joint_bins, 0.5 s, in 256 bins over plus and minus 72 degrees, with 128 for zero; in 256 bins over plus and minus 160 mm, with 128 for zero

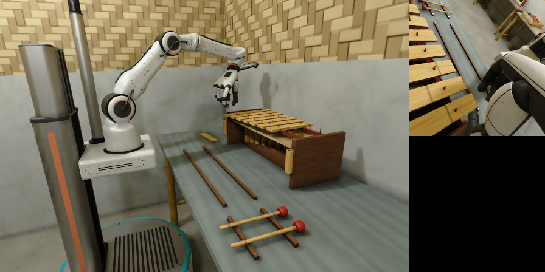R joints -16 39 64 -70 144 102, 608 87 221, 1 0 -100, -80 -60 -1, 29, tips 23 31 155, 24 101 157, 9 62 105, -14 57 94, -30 55 85. Torso joints 417. Base. Camera 111 -1031 434, 28 91 -29, 95 -31 -4

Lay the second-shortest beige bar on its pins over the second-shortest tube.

120 137 122 161 128 182 53 128 128 128 128 128 128 128 128 128 128 128 128 128 128 128 128 128 128 128
